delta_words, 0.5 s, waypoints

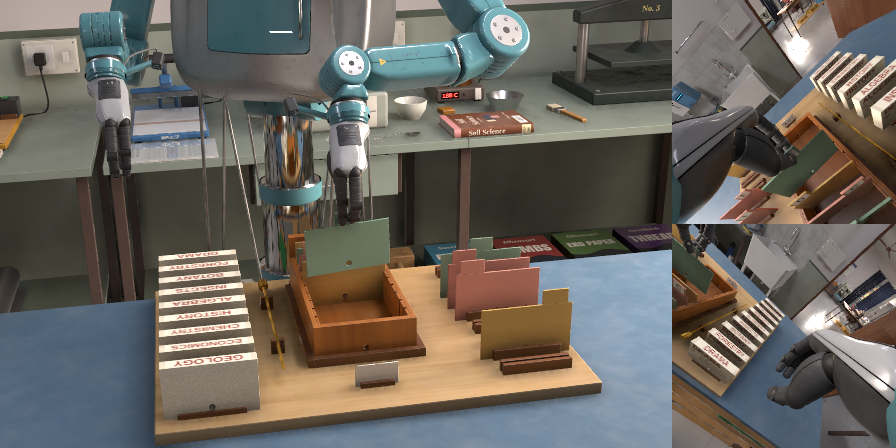R -352 448 1462, 0 100 0, 17 0 -99, 25, tips 15 27 125, 21 66 125, 4 67 125. L 0 503 1360, -2 100 0, -14 -1 99, 0, tips 16 -41 123, 20 -54 125, 4 -53 124. Base. Camera 690, -1 36 93, 100 3 0

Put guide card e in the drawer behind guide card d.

R up 1 open 1t500499500i500499500m500500500 L left 1 down 12 away 4 tipnear 3 cw 5 tipleft 2t501488495i500507497m501505498 B500500500
